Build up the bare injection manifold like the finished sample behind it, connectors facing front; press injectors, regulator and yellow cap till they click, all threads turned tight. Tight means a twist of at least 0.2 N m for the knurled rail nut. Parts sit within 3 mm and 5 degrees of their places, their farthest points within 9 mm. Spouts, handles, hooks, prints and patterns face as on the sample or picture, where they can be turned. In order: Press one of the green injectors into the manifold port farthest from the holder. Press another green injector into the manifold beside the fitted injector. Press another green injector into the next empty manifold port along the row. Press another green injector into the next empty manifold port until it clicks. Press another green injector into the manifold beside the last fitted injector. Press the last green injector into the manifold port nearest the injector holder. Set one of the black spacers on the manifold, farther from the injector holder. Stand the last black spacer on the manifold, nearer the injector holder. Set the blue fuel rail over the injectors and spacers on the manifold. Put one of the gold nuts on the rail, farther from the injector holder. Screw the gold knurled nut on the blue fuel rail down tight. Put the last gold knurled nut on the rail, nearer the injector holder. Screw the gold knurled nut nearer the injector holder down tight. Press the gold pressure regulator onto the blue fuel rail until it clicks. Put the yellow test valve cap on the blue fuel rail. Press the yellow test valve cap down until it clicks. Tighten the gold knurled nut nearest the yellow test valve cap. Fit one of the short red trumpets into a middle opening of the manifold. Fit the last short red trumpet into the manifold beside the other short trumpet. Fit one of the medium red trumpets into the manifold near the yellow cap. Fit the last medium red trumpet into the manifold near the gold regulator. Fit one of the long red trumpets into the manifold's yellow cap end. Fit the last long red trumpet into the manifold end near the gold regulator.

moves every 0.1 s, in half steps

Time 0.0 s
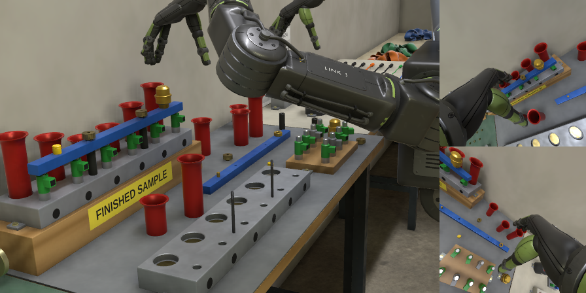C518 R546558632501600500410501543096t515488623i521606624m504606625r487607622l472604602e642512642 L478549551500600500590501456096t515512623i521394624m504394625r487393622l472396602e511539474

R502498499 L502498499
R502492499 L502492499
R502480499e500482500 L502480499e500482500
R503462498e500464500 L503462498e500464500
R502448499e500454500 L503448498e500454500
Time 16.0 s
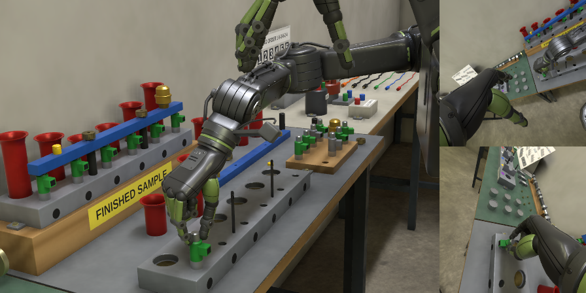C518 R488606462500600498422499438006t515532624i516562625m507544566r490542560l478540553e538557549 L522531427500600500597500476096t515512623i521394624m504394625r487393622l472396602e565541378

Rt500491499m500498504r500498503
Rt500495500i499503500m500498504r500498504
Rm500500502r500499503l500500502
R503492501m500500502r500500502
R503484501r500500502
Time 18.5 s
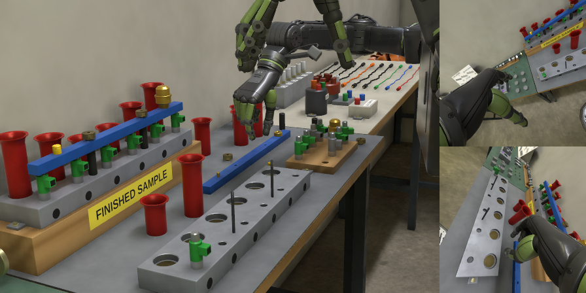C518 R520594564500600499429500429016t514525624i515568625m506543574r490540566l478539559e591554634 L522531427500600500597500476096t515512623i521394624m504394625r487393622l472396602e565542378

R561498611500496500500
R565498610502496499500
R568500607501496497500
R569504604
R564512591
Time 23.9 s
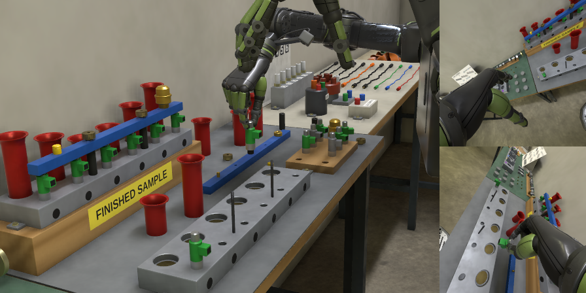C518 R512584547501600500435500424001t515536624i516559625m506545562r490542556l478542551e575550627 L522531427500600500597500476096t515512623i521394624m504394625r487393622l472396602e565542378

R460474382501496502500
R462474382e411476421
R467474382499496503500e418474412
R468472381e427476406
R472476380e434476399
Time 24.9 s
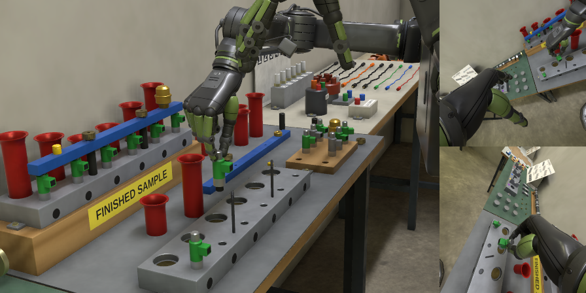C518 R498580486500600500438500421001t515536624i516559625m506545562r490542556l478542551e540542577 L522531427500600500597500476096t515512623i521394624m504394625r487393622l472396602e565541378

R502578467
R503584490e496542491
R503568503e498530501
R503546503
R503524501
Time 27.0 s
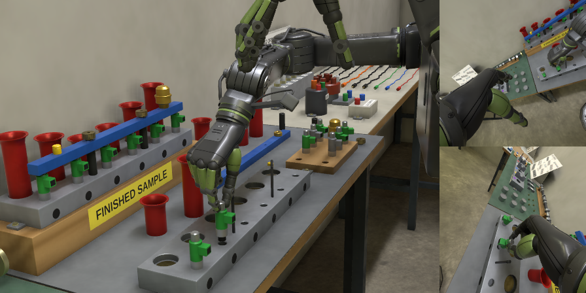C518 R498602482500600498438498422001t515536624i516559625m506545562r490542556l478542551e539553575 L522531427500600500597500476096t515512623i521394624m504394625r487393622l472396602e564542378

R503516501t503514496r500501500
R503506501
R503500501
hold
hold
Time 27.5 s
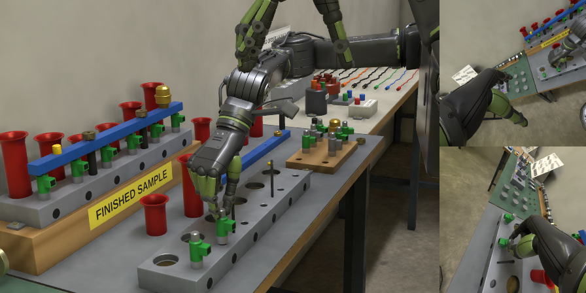C518 R498605482500600497438498422002t516536624i516559625m506545562r490543556l478542551e539555575 L522531427500600500597500476096t515512623i521394624m504394625r487393622l472396602e564542378

R503502501499498498500
R503506501501494497500
R503512501
R503518503
R503524503
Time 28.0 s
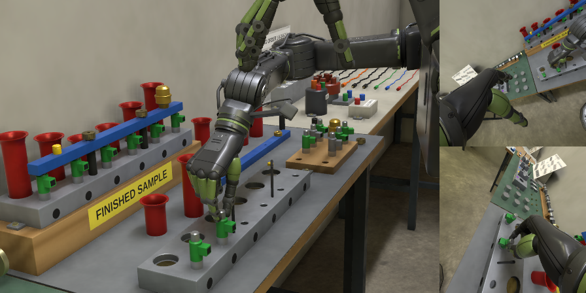C518 R498606482501600497440498420001t516536624i516559625m506545562r490543556l478542551e539556575 L523531427500600500597500476096t515512623i521394624m504394625r487393622l472396602e564542378

R503530503
R503534503t501514495i502487496
R502538506
R500538506
Rt501509498i501491498m500500501
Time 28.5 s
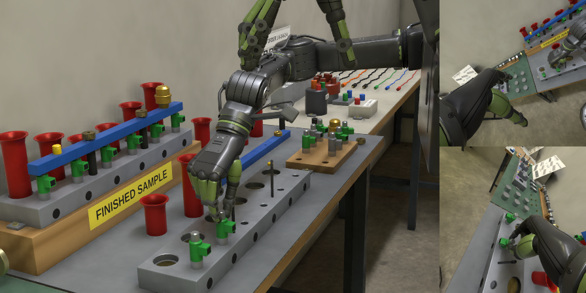C518 R498606482500600497440497420001t515536624i516559625m506545562r490543556l478542551e539557575 L523531427499600500597501476096t515512623i521394624m504394625r487393622l472396602e565542378

Rt501506499i501494499m500499502r500500501l500500501
Rm500499504r500499503l501499502
hold
R504526505
R504516505i501494498m500500502r500500501l500500502
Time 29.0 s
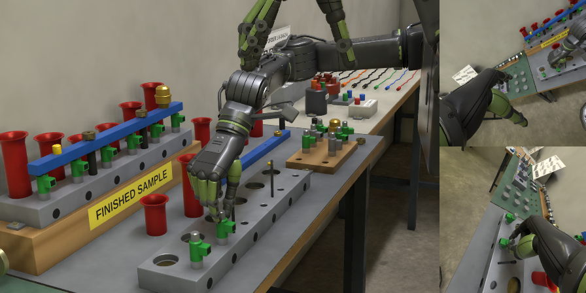C518 R498606482500600497440498420001t515535624i516559625m506544566r490542559l479541553e539557574 L523531427499600500597501476096t515512623i521394624m504394625r487393622l472396602e565542378

R501508504
R503502503t501505499i501495499l500500501
R503500503t500502500i500499500m500500499l500500499
R503500503t500499500i500501500r500500499
R503500503t500497500i500503500
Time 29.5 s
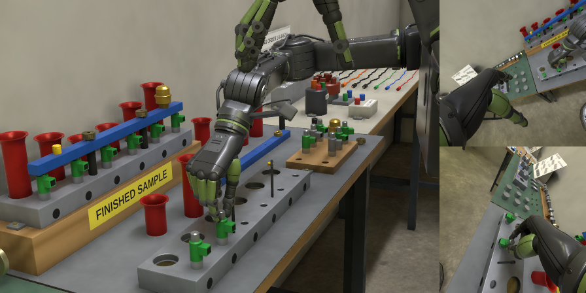C518 R498606482501600498440499420003t515534625i516560625m506544567r490542559l478541554e539556574 L522531427500600500597500476096t515512623i521394624m504394625r487393622l472396602e564542378

Rt500495500i500505500
Rt500492500i499509500m500500502r500500502l500500502
Ri499509500r500500503l500500503
Ri499504500m500500502r500500504
Rm500500502r500500502
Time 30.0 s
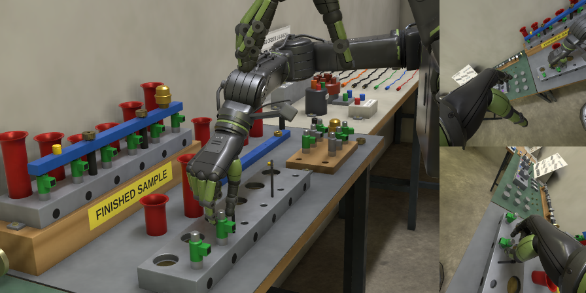C518 R498606482501600498440499420016t515525625i515570625m506544568r490542562l478541556e539556575 L522531427500600500597500476096t515512623i521394624m504394625r487393622l472396602e564542378

R503492501i500498500m500500502r500500502l500500502
R503486501m500500502r500500502
R503466501m500500502
R503448503m500500502r500499501e498466501
R507438512m500500502r500499501l501499501 Le507500497
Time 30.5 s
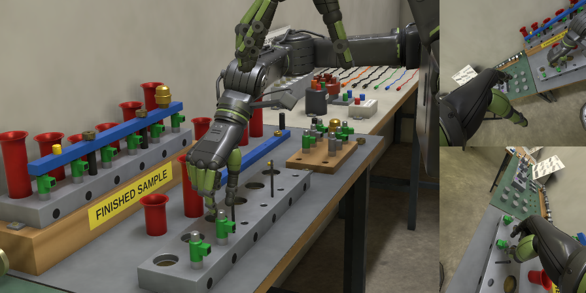C518 R498600482501600498440499420016t515525625i515568625m506544571r490541565l478541558e539552575 L522531427500600500597500476096t515512623i521394624m504394625r487393622l472396602e564542378

R514442529m500500502
R525456559500498500500m500500502r500499501
R537480589500496500500
R544490607500492500500l500499501
R547496615500490500500
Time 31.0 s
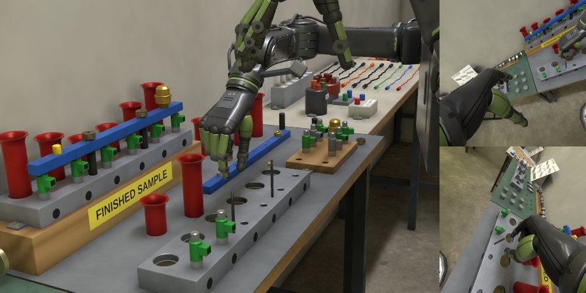C518 R505591499501600498442499419016t515525625i515568625m507543574r490540566l478539559e545548593 L522531427500600500597500476096t515512623i521394624m504394625r487393622l472396602e565541378

R550498616500488500500
R551498618501486497500
R551498618501484497500
R551498618502484499500e586506587
R551500618500482500500e594502581
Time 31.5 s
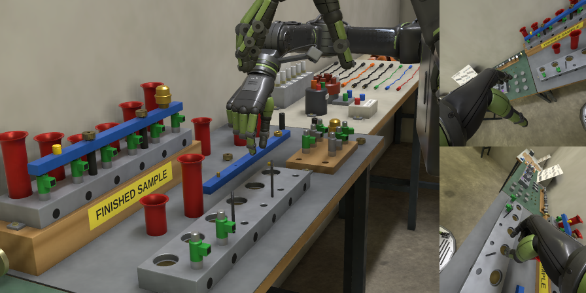C518 R517591530501600499452499412016t515525625i515568625m507543574r490540566l478539560e564551619 L522531427500600500597500476096t515512623i521394624m504394625r487393622l472396602e565541378

R549498618500480500500
R549498618502480499500
R549498618502480499500
R551500618502480499500
R549498618500482500500
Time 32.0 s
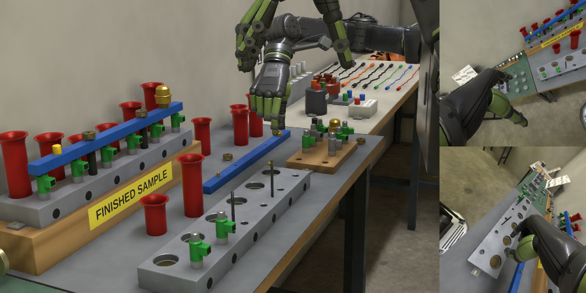C518 R530591561500600499469500405016t515525625i515568625m507543574r490540566l478539560e591553634 L523531427500600500597500476096t515512623i521394624m504394625r487393622l472396602e565542378

R549498618500482500500
R549498620501484497500e586490518
R549500618501484497500e575484511
R549500618502486499500
R548506617500488500500
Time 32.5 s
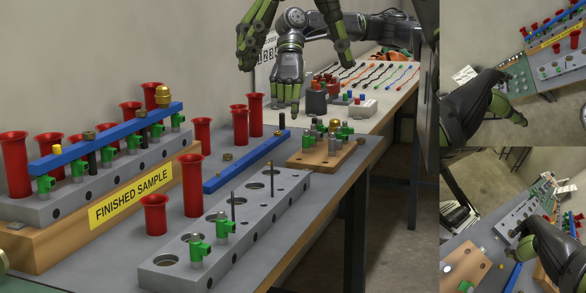C518 R543590593501600500483500402016t515525625i515568625m507543574r490540566l478539560e614551638 L523531427500600500597500476096t515512623i521394624m504394625r487393622l472396602e565542378

R547514615500490500500
R541526598502494499500
R531536578502496499500
R519538548
R509534522
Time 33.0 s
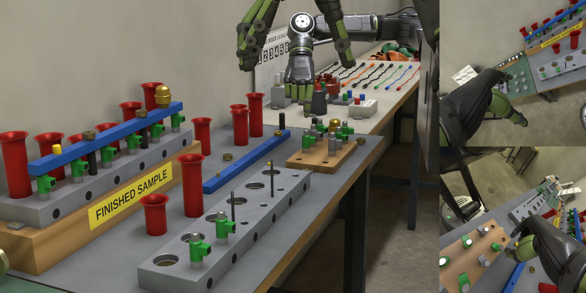C518 R552598616501600499488499401016t515525625i515568625m507543574r490540566l478539560e624551638 L523531428500600500597500476096t515512623i521394624m504394625r487393622l472396602e565542378

R502522506
R500510500
hold
hold
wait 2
R499500498
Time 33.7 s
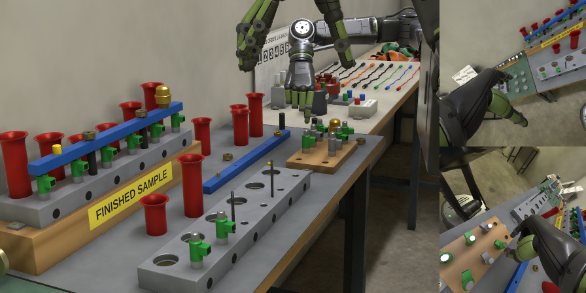C518 R552601616501600500488500401016t515525625i515568625m507543574r490540566l478539560e625551638 L523531427500600500597500476096t515512623i521394624m504394625r487393622l472396602e565542378

hold
R499500498
hold
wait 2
R500500500
R500506500
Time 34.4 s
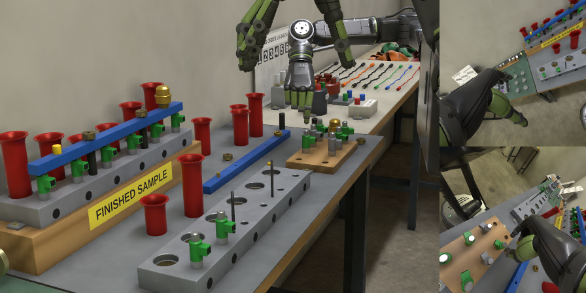C518 R552601616501600500488500401016t515525625i515568625m507543574r490540566l478539560e624551638 L523531427500600500597500476096t515512623i521394624m504394625r487393622l472396602e565542378

R500520500
R501532502
R501536502
R500532500t500506500i500495500
R500522500
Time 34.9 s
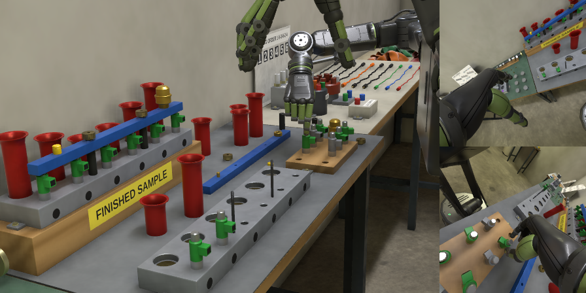C518 R552610616501600499488499401012t515528625i515566626m507543574r490540566l478539560e624552638 L523531427500600500597500476096t515512623i521394624m504394625r487393622l472396602e565542378

R500510500t500505500i500495500
Rt500505500i500495500
R501500497t500505500i500495500
Rt500505500i501494500
Ri500498500
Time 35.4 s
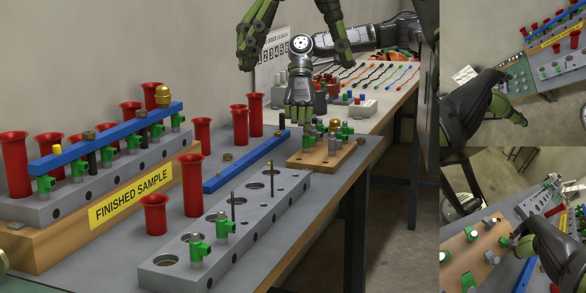C518 R552610616501600499488499401003t515534625i516560626m507543574r490540566l478539560e624552638 L523531427500600500597500476096t515512623i521394624m504394625r487393622l472396602e565542378

Rt501505498i501494498l501501499
Rt501511496i502489496m500500497r500500497l501501498
Rt502515494i503485494l501500497
Rm500500497r500500497l501500497
Ri502486495m500500497r500500497
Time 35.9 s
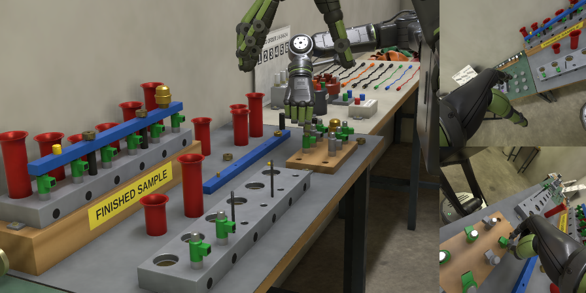C518 R552611616501600499488499401001t515535624i517559625m507544571r490540563l479539556e624552638 L523531427500600500597500476096t515512623i521394624m504394625r487393622l472396602e565542378

R500494500m500500497r500500497l500500498
R500486500m500500497r500500497l500500498
R497466499
R493448492t501514496m500500497r500501497l500501498
R475436473502502499500
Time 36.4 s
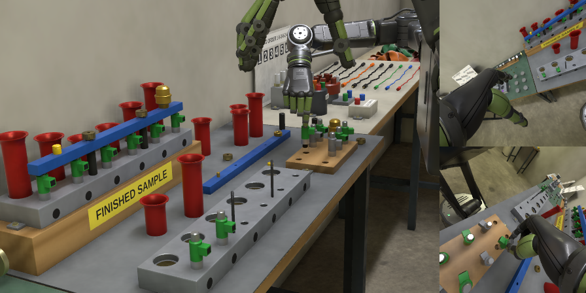C518 R550603615501600500488500401001t515535624i516559625m507544566r490540559l479540553e623552638 L523531428500600500597500476096t515512623i521394624m504394625r487393622l472396602e565542378

R456436448m500500497l500501498
R442446424500504500500
R436460407500506500500t502514495m500501498r500501499e431500499
R434474397500506500500e425500495
R437482394498508501500r499501499l500501499e421502490
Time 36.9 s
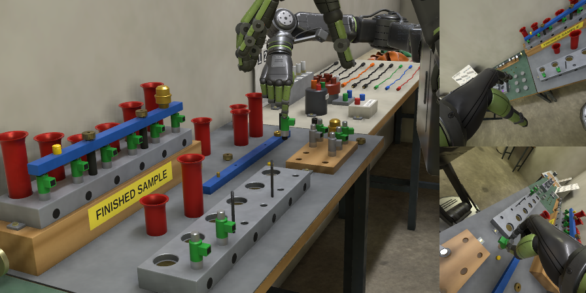C518 R534592593501600501484501401001t515535624i516559625m507545563r490541557l478541552e607552638 L523531427500600500597500476096t515512623i521394624m504394625r487393622l472396602e565541378

R443490389498510501500e421502486
R448492389500510500500
R452494388499510503500r500502499
R453496385499510503500
R456496384498510501500
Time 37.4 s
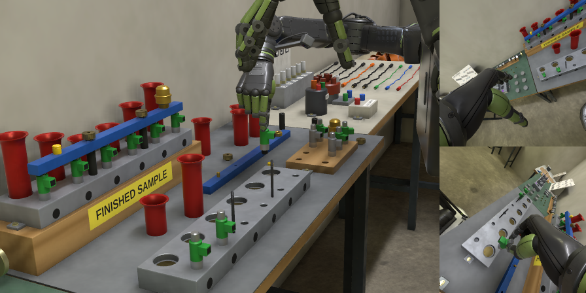C518 R522591566501600500476501403001t515535624i516559625m507545563r490543556l478542551e585553632 L523531427500600500597500476096t515512623i521394624m504394625r487393622l472396602e565542378

R458494383498510501500e413492455
R463494384499510503500e418484450
R469494383501510502500e419486442
R472496380500510500500e420494433
R475498381498510501500e425490429
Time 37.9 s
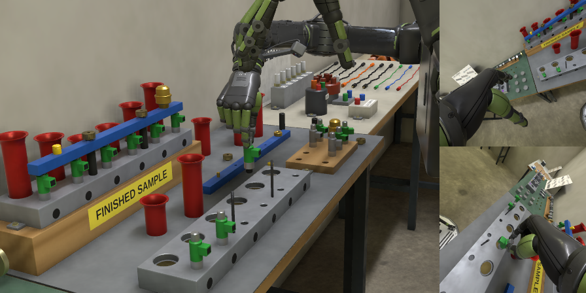C518 R512590534501600500467501406001t515535624i516559625m507545563r490543556l478542551e562551617 L523531427500600500597500476096t515512623i521394624m504394625r487393622l472396602e565542378

R479504381499508503500
R484512384499506503500
R493524400
R497532422
R501534452
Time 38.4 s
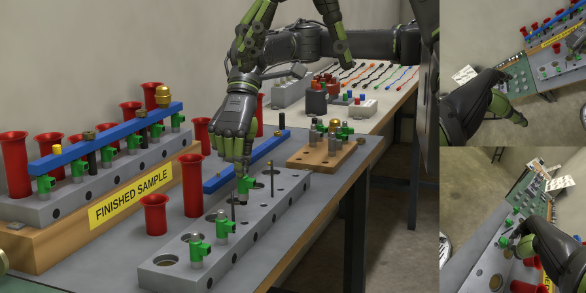C518 R508596503501600500463500407001t515536624i516559625m507545563r490543556l478542551e547551597 L522531427500600500597500476096t515512623i521394624m504394625r487393622l472396602e565542378

R503530480
R503520497498502501500e499506496
R503508501
hold
R503500501
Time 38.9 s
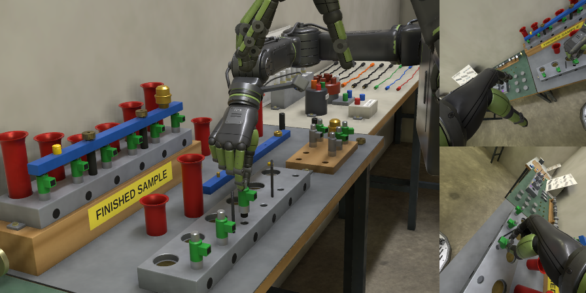C518 R508600502501600499462500407001t515535624i516559625m507545563r490543556l478542551e546553595 L523531427500600500597500476096t515512623i521394624m504394625r487393622l472396602e565541378

hold
hold
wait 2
R503496503
R504496505
hold
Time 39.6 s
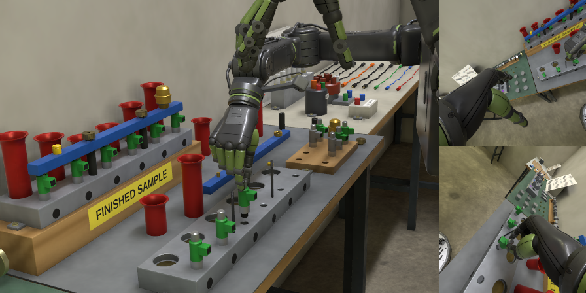C518 R508600502501600499462500407001t515535624i516559625m507545563r490543556l478542551e546553595 L522531427500600500597500476096t515512623i521394624m504394625r487393622l472396602e565541378

hold
hold
R503502501498500501500
R503510501494498502500
R503518501
R503522503
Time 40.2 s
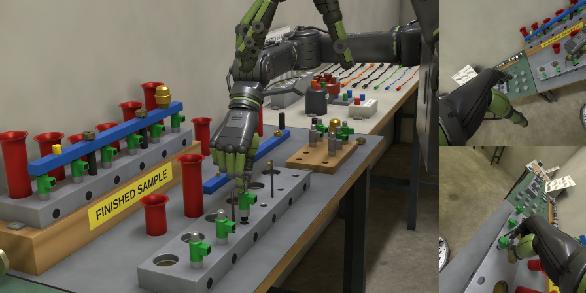C518 R508602502500600497463497407001t515535624i516559625m507545563r490543556l478542551e547555596 L522531427500600500597500476096t515512623i521394624m504394625r487393622l472396602e565541378

R503518501
hold
R503500501
hold
hold
R503502501
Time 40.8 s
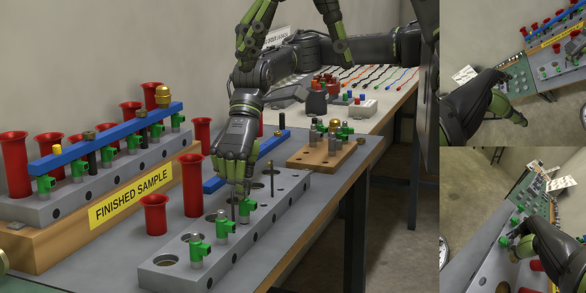C518 R508605502500600497463497407001t515535624i516559625m507545563r490543556l478542551e547557596 L522531427500600500597500476096t515512623i521394624m504394625r487393622l472396602e565541378

R501508502497500499500
R503512501
R503516503
R503524503
R501530504
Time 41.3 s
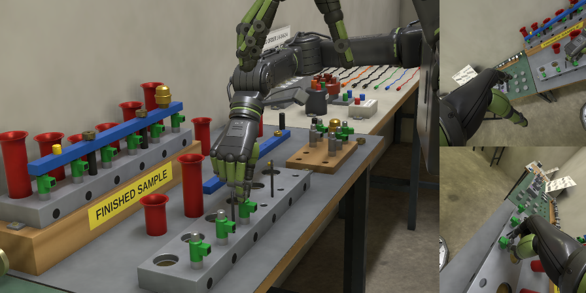C518 R508606502500600495463495407001t515535624i516559625m507545563r490543556l478542551e547558596 L523531427500600500597500476096t515512623i521394624m504394625r487393622l472396602e565541378

R503534503
R503538503
hold
Rt501509498i501491497
Rt501507499i501493498m500500502r500499502l501499502
Rm500499503r500499503
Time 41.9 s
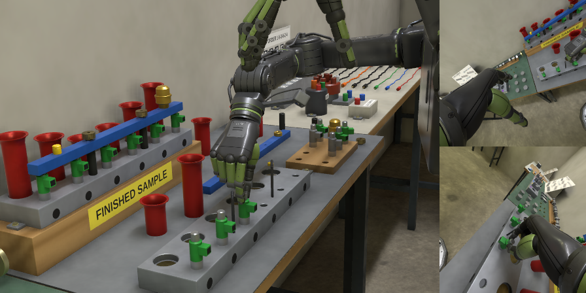C518 R508606502499600494463494407002t515535624i516558625m507545563r490543556l478541551e547559596 L523531427499600500597501476096t515512623i521394624m504394625r487393622l472396602e565541378

hold
R503526503m500499503r500499502l500499502
R503516503503500497500
R503510503
R503504503t501506499i501495499
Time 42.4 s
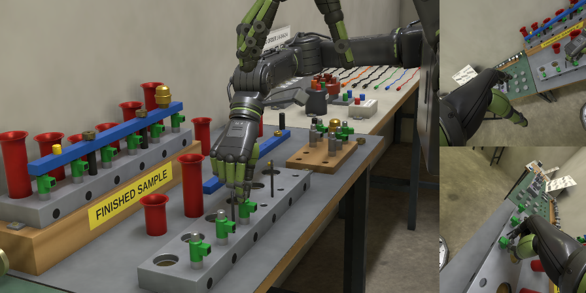C518 R508606502500600496463496407001t515535624i516558625m507543568r490541560l478540554e547558596 L523531427500600500597500476096t515512623i521394624m504394625r487393622l472396602e565541378

R503502503t500502499i500498499
R503500503t500499500i500501500m500500499
Rt500497500i500503500
Rt500495500i500505500
Rt500491500i499508500m500500502r500500502l500500502
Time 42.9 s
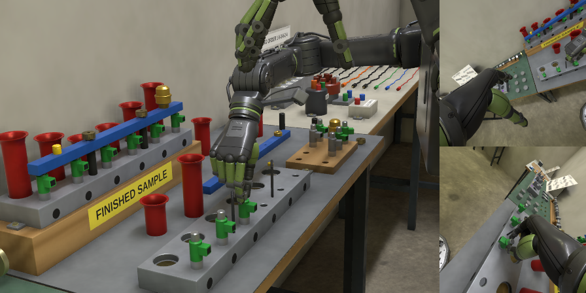C518 R508606502500600496463496407006t515531624i516562625m507543567r490541560l478540554e547558596 L522531427500600500597500476096t515512623i521394624m504394625r487393622l472396602e565541378

Rt500493500i499507500m499501504l500500503
R503498501t500497500r500500502
Ri500501500m500501503r500500502
R503494501m500500502r500500502l500500502
R503484501i500499500m500500502r500500502
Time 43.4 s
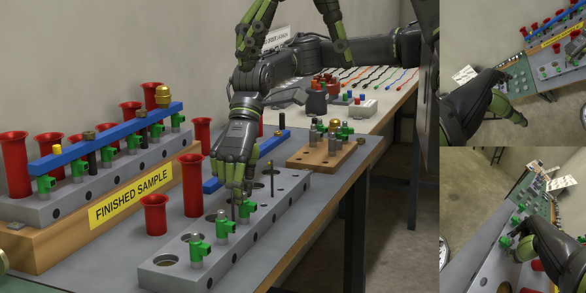C518 R508606502500600496463496407016t515525624i515569625m506544572r490541563l478540558e547558596 L522531427500600500597500476096t515512623i521394624m504394625r487393622l472396602e565541378

R503464503m500500502r500500502l501500501e499476503
R507446512l501500501e501464508
R521440537500502500500r500499501
R539446566500504500500m500499501r500499501l500499501
R554460595500506500500
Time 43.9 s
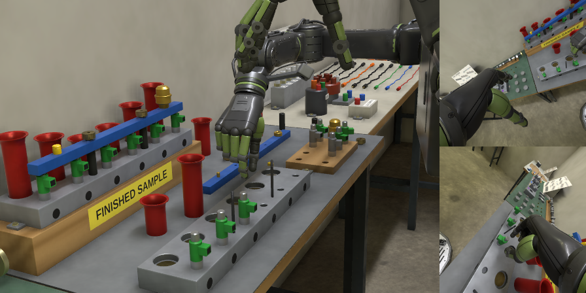C518 R512594510500600496462497408016t515526624i515568625m506544574r490540565l479539560e551551604 L522531427500600500597500476096t515512623i521394624m504394625r487393622l472396602e565541378

R563476611500508500500
R567490616502512499500e593492595
R567496616502514499500e605492588
R567498616502516499500
R568498617502516499500
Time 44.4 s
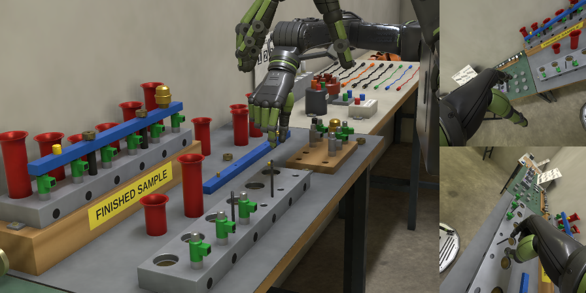C518 R529591540499600497451497413015t515526624i515568625m507543574r490540566l478539560e578550628 L523531427500600500597500476096t515512623i521394624m504394625r487393622l472396602e565541378

R568498617501518497500
R568500617501520497500
R567500616503520497500
R568498617504520499500
R566498618502518499500
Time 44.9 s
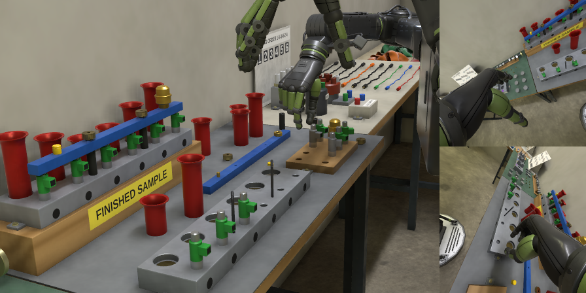C518 R546591571500600499436499423015t515526624i515568625m507543574r490540566l478539560e618549638 L523531427500600500597500476096t515512623i521394624m504394625r487393622l472396602e565541378

R565498616502518499500
R565500616501518497500e634494469
R564500614501516497500e616502461
R562504615501512497500
R562510613502510499500
